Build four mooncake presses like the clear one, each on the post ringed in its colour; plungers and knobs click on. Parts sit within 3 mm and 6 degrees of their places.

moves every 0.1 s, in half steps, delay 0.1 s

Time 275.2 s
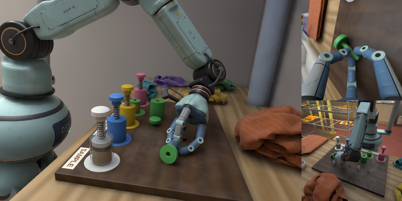C518 R519563360458560432531580551011t500490647i512506647m486508647e483466411

Rt500505498i491496496m509495495
Rt500505498i490496495m509496495
Rt500505498i489496495m510496495
Rt500506497i489496494m511496495
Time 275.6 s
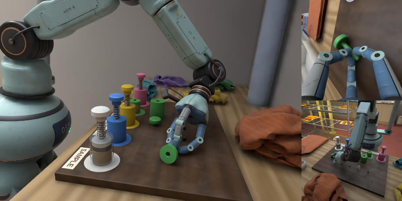C518 R519563360458560432531580551007t500491645i511505646m488506646e483466411

R500498500
R500488500505500497500t500504498
R500476500511500493500i490497495
R498470499514500493500i489497495m511496494
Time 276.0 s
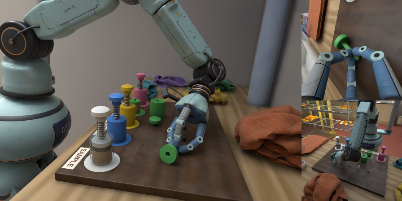C518 R519562360459561433532579552004t500494644i510504645m489505646e482465411

R500468497515500491500t500502499
R501470498519500490500i489498495m512496494
R501470498524500486500m512497494
R500472497527502483500
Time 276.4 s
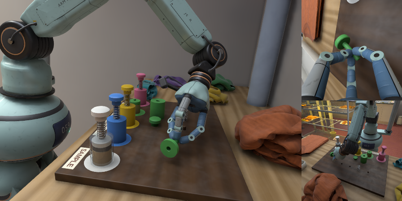C518 R519556360464571440537570561004t500494644i510504646m489505646e477456409

R497472497527502483500i488498494
R497472497525500485500
R500472497527500483500
R498478499528498484500
